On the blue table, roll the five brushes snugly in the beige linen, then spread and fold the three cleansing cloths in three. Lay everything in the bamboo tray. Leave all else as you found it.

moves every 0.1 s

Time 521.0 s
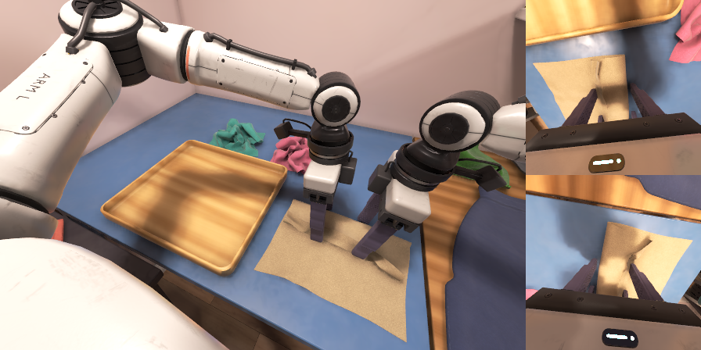C542 R551600311489599505458500409075e601520247 L533600320511599495542500591080e452517330 E532542

R500500500500500500497
hold
L500500500500500500497
hold
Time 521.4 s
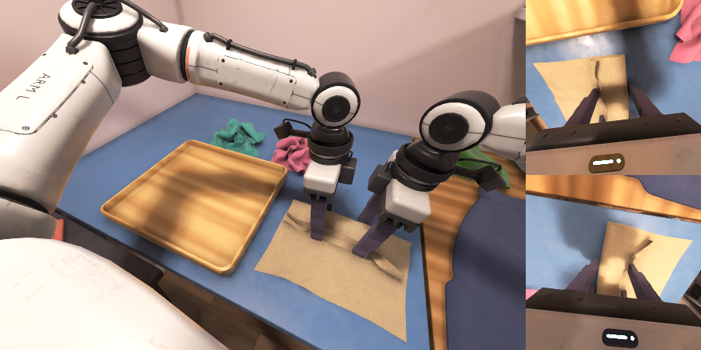C542 R551600311489599505458500409072e601520247 L533600320511599495542500591074e452517330 E532542

hold
R500500501500500500497 L501500501500500500497
hold
R501500501500500500497 L501500501500500500497
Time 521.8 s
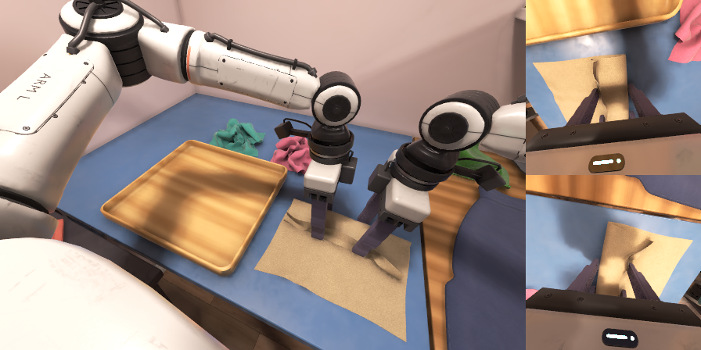C542 R551600311489599505458500409069e601520247 L533600320511599495542500591071e453517330 E532542

R501500502 L501500502
R501500503500500500497 L501500503500500500497
R501500503
R502500503500500500497 L501501502500500500497
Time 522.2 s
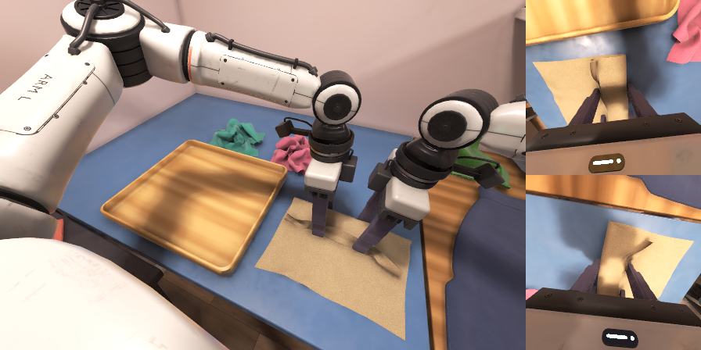C542 R551600312489599505458500409063e601520247 L534600321511599495542500591065e453517330 E532542

R502500503 L501500503
R501500502500500500497 L501500503500500500497
R501500502 L501500503
R501500503500500500497 L502501503500500500497
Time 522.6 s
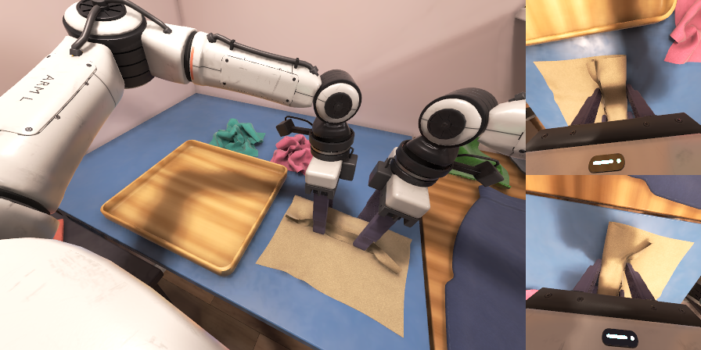C542 R552600313489599505458500409057e600521248 L534600322511599495542500591059e453518330 E532542

R501500503
R501500503500500500497 L501500502500500500497
R501500503 L501499503
R501500502500500500497 L501500502500500500497
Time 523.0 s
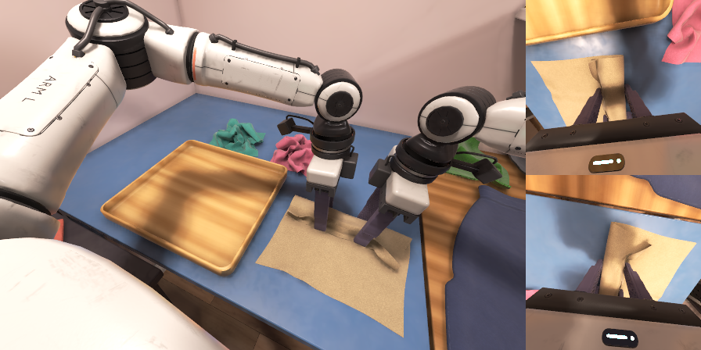C542 R553600315489599505458500409051e600521249 L535600323511599495542500591053e454518330 E532542

R501500502 L501500502
R501500502500500500497 L501500502500500500497
hold
R500500500500500500497 L500500500500500500497
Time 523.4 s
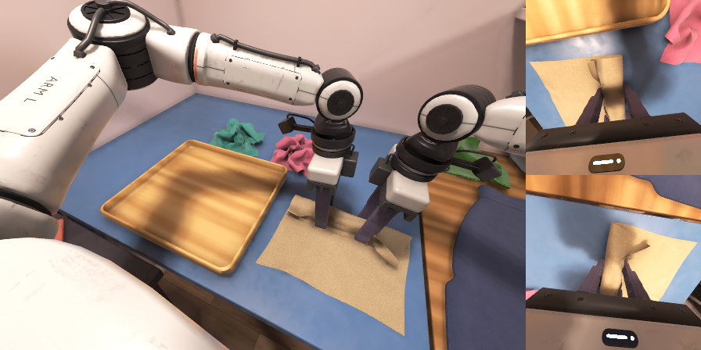C542 R553600315489599505458500409046e600521249 L535600324511599494542500591048e454518330 E532542

hold
L500501500500500500497
R500501500500500500497
L500501500501499500497
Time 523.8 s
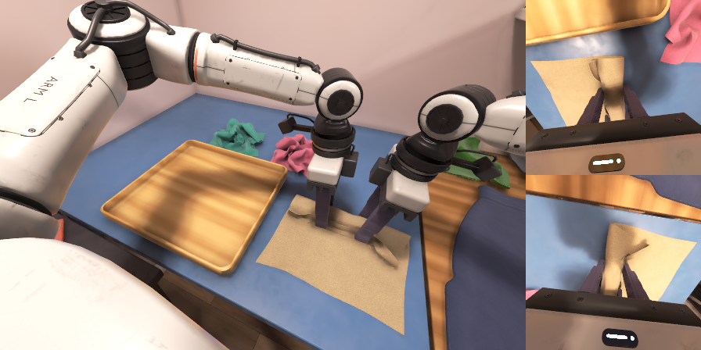C542 R553600315489599505458500409043e600521249 L535600324511599494542500591045e454518330 E532542

R500502499
L500502501500500500500
hold
hold
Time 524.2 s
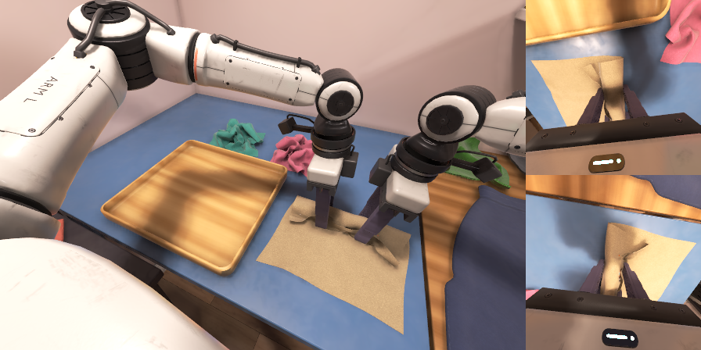C542 R553600315489599505458500409044e600521249 L535600324511599495542500591045e454518330 E532542

hold
hold
hold
hold
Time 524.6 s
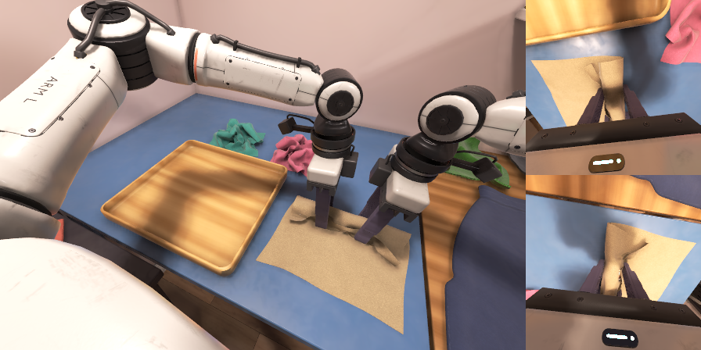C542 R553600315489599505458500409044e600521249 L535600324511599495542500591045e454519330 E532542

hold
hold
hold
hold
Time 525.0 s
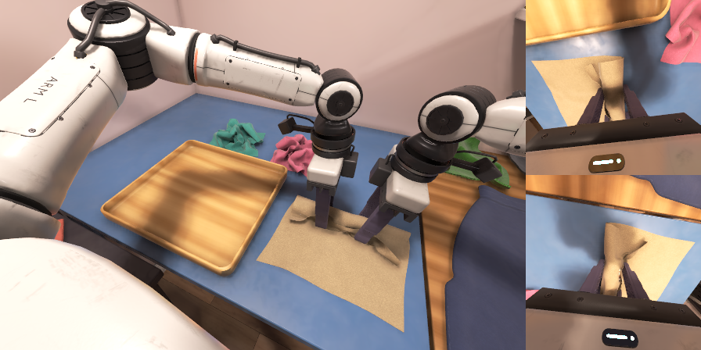C542 R553600315489599505458500409044e600521249 L535600324511599495542500591045e454519330 E532542

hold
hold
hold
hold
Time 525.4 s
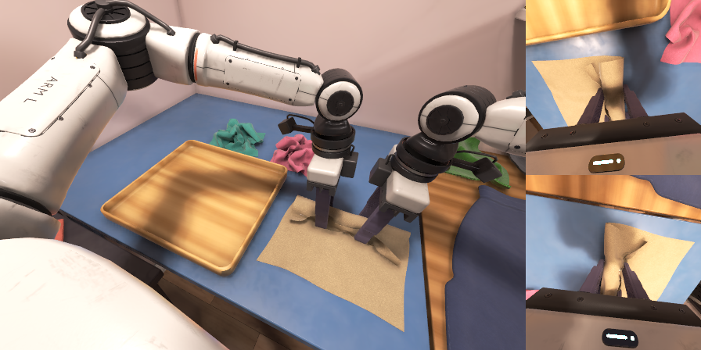C542 R553600315489599505458500409044e600521249 L535600324511599495542500591044e454519330 E532542

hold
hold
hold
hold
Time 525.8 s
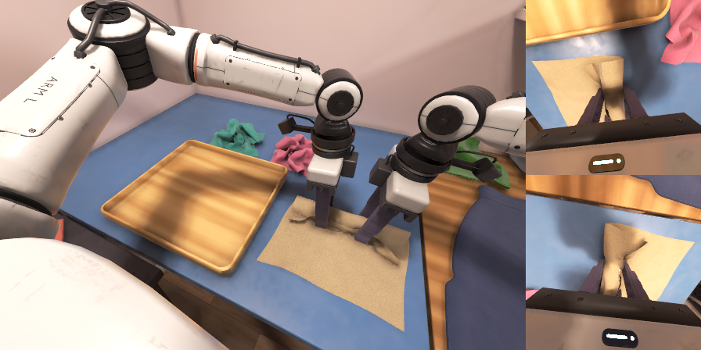C542 R553600315489599505458500409044e600521249 L535600324511599495542500591044e454519330 E532542

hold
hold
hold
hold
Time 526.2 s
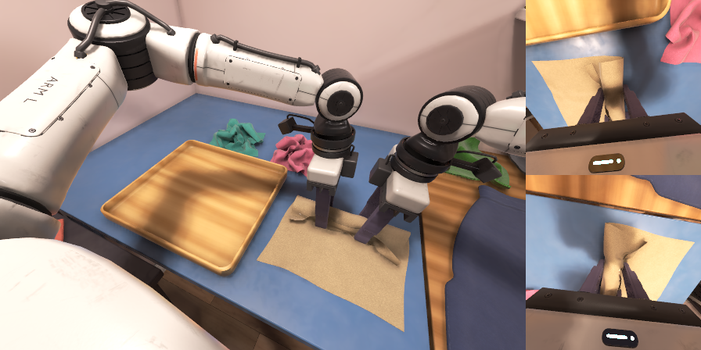C542 R553600315489599505458500409044e600521249 L535600324511599495542500591044e454519330 E532542

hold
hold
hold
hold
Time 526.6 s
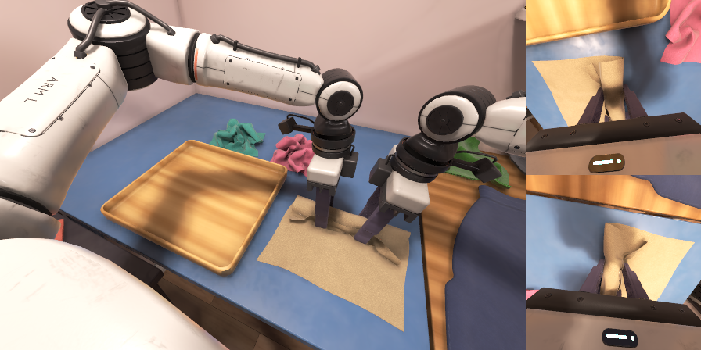C542 R553600315489599505458500409044e600521249 L535600324511599495542500591044e454519330 E532542

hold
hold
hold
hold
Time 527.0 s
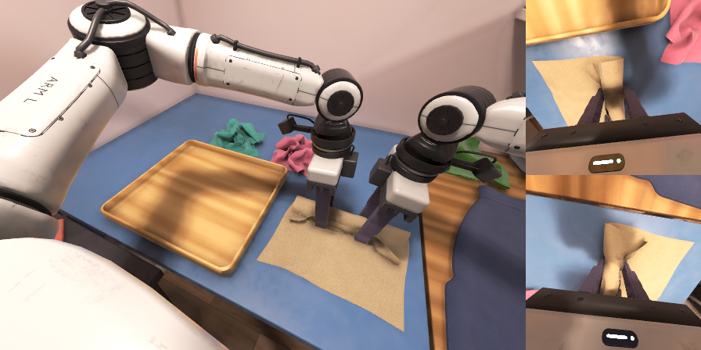C542 R553600315489599505458500409044e600521249 L535600324511599495542500591044e454519330 E532542

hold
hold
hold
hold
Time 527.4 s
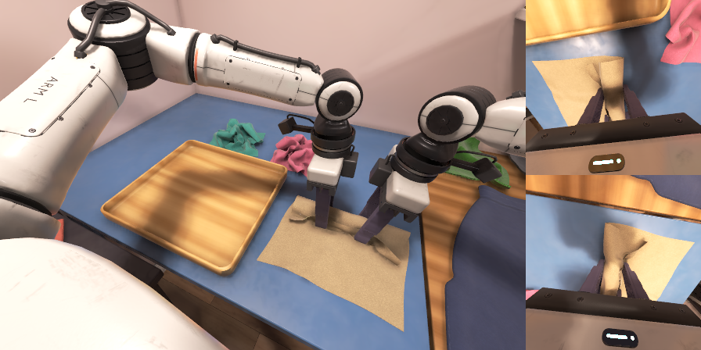C542 R553600315489599505458500409044e600521249 L535600324511599494542500591044e454519330 E532542

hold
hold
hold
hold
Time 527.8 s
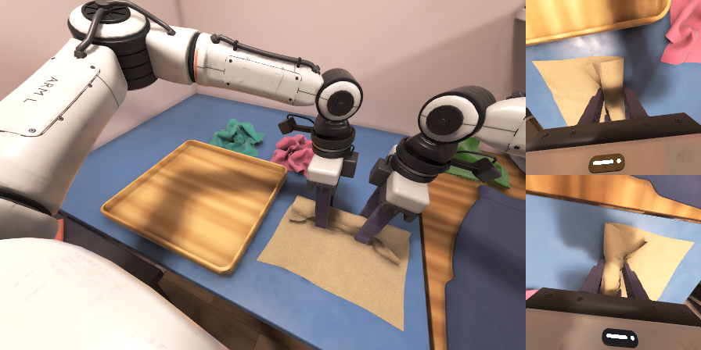C542 R553600315489599505458500409044e600521249 L535600324511599495542500591044e454519330 E532542

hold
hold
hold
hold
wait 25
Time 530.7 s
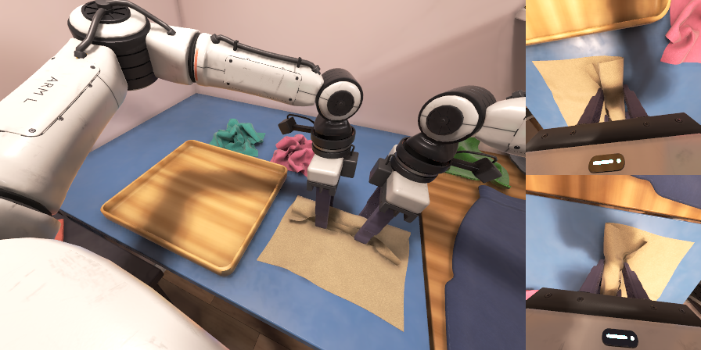C542 R553600315489599505458500409044e600521249 L535600324511599495542500591044e454519330 E532542

R500501500502500499500 L500501500502500499500
R500500500503500498500 L500500500503500498500
R500499501505500497500 L500500501505499498500
R500499501507500497500e503490494 L500499501507499497500
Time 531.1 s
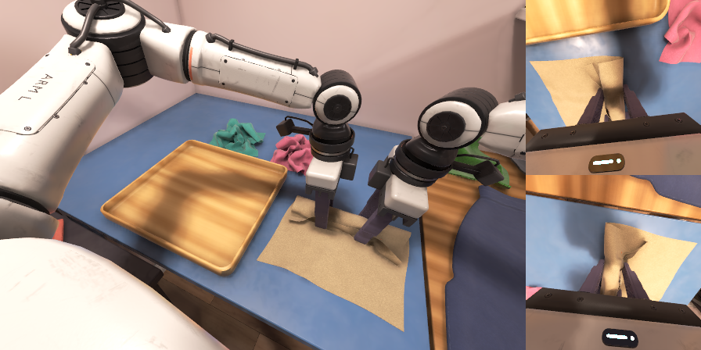C542 R553600315492599511458507409044e600520248 L535600324513599500542494591044e453517330 E532542

R500498500508500497500 L500498500508500496500
R500498500508500496500 L500498500509500496500
R500498500508500496500 L500498500509500496500
R500497499509500496500 L500498500508500496500
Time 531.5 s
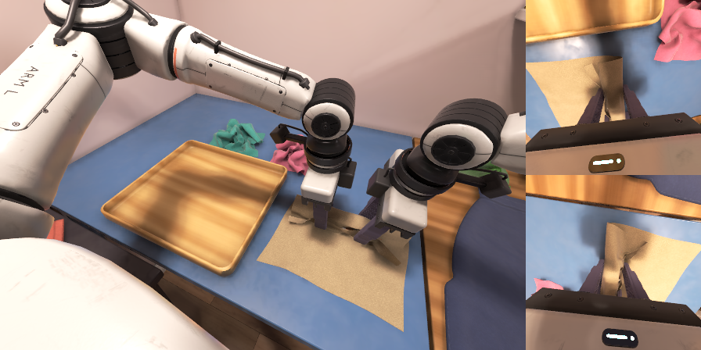C542 R553599315497597523459520411044e602516244 L535599324519597513541480589044e451514329 E532542

R500497499509500496500 L500498500508500496500e497491497
R500498499508500496500 L500498499509500496500
R500498499508500496500 L500498499509500496500
R500498499508500496500 L500498499508500496500
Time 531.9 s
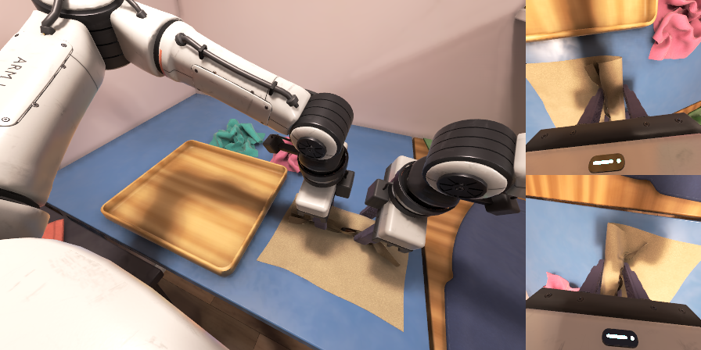C542 R553598315503593536461535415044e603512242 L535598323525593526539466585044e450511328 E532542

R499497500508500496500 L500498500508500496500
R499498499508500496500e498491497 L499498499509500496500
R499498499509500496500 L499498499509500496500
R499497499509500496500 L499498499508500496500
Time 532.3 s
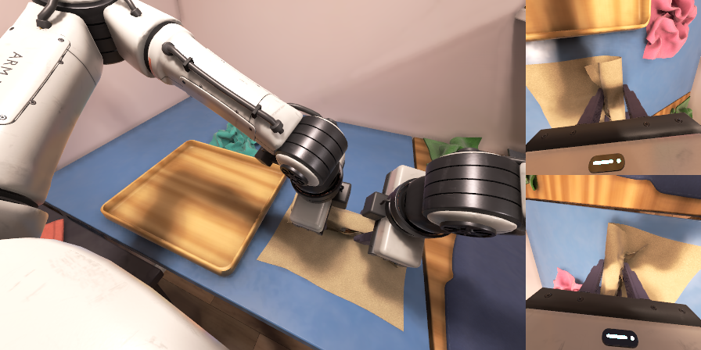C542 R552596314509587548463548420044e602509241 L534596323531587538537452580044e451509327 E532542

R500498499508500496500 L500498499508500496500
R500498499508500496500 L500498499508500496500
R500498499508500496500 L499498499509500496500
R500498499508500496500 L499499499509500496500e510498498
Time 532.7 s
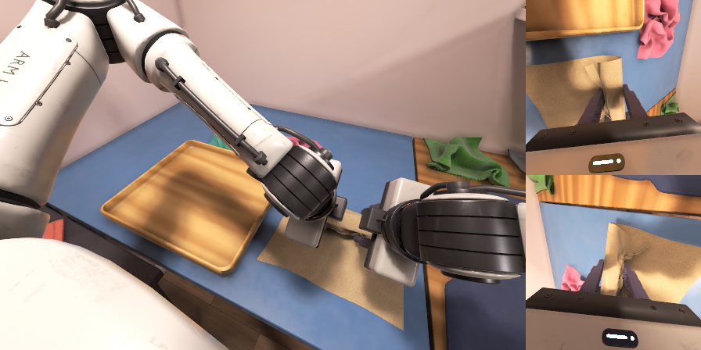C542 R552595314514580559467560427044e602508241 L534595322536579549534440572044e453509327 E532542

R500499498509500496500 L499499499508500496500
R500498498509500496500 L499499498508500496500
R499499499508500496500 L499499499508500496500
R499499499508500496500 L499499499508500497500
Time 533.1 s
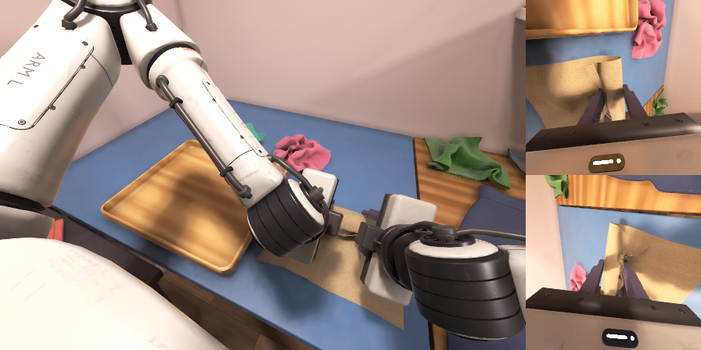C542 R552594313519570569471571436044e601510243 L534594322541570559530429564044e458509326 E532542

R500499498508500497500 L499499499508500497500
R500499498507500497500e496502506 L499499498507500497500
R499499499505500497500 L499499499506500497500
R499499500504500498500 L499500499504500498500
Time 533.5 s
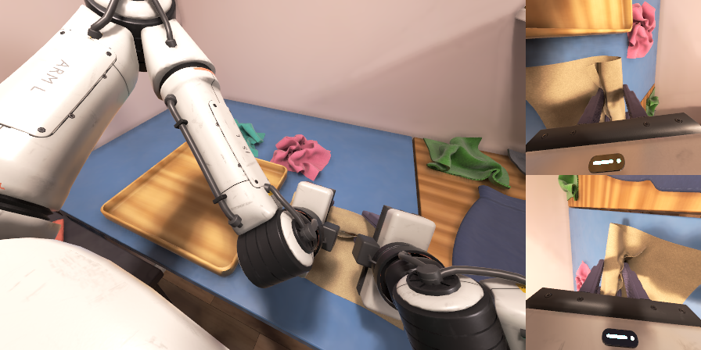C542 R552594312521562575474578443044e599511246 L534594321544562565526422556044e464511326 E532542

L500500499
hold
hold
hold
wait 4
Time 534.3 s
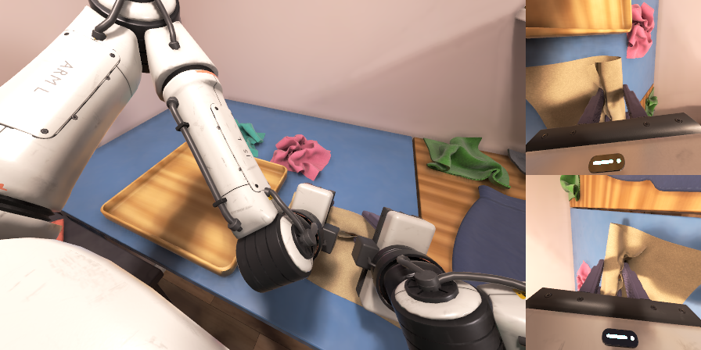C542 R552594312521561576474579444044e598512246 L534594321544561566526421556044e465511326 E532542

hold
hold
hold
hold
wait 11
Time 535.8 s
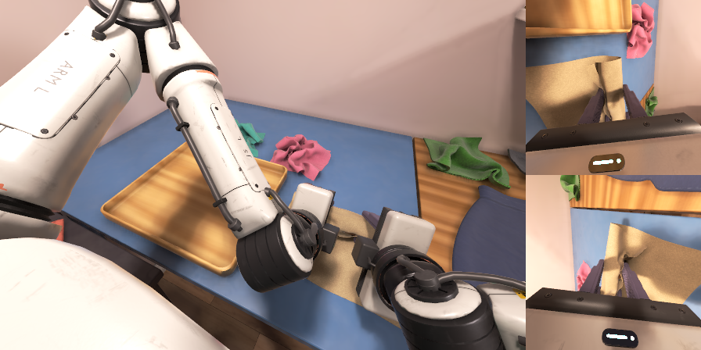C542 R552594312522561576474579444044e598512246 L534594321544561566526421556044e465511326 E532542

hold
hold
hold
hold
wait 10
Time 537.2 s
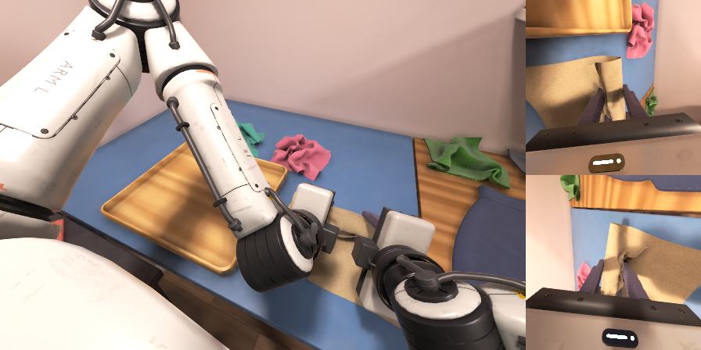C542 R552594312522561576474579444044e598512246 L534594321544561566526421556044e465511326 E532542

hold
hold
hold
hold
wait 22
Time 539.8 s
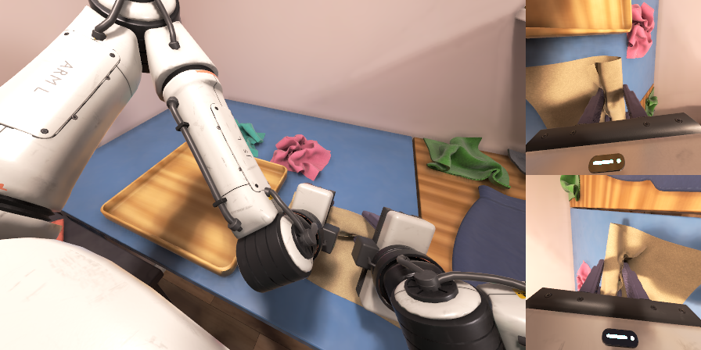C542 R552594312522561576474579444044e598512246 L534594321544561566526421556044e465511326 E532542

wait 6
R500500500500500500505
hold
hold
hold
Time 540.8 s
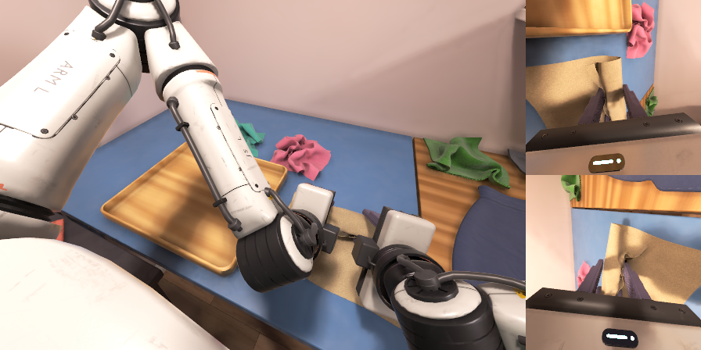C542 R552594313522561576475579444048e598512246 L534594321544561566526421556044e465511326 E532542

hold
hold
hold
hold
